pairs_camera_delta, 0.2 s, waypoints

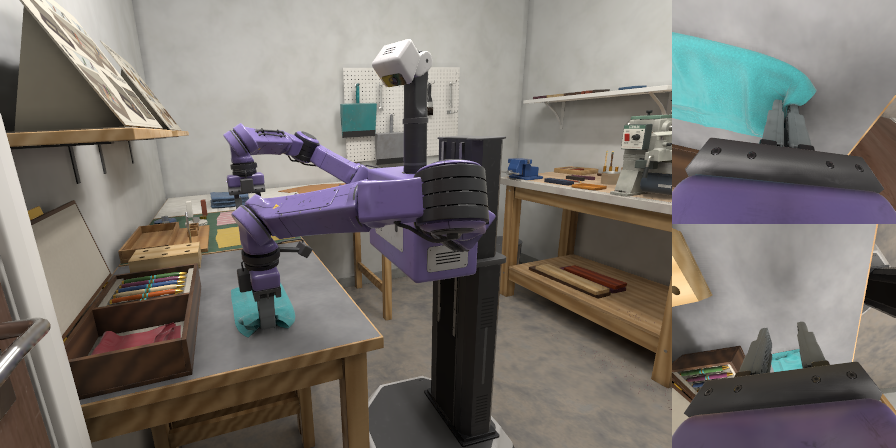R -238 -15 1016, 5 97 26, 95 -13 28, 38. L -137 190 726, 1 94 35, 34 32 -88, 9. Base. Camera 376, -5 -97 -26

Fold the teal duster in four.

R: position x=-1 y=+0 z=+0 rotation rx=+0.0 ry=+0.0 rz=-0.1 | L: position x=-2 y=+1 z=+3 rotation rx=+0.4 ry=+0.1 rz=-0.3 grip=-2 | base forward=+0 left=+0 turn_left=+0.0
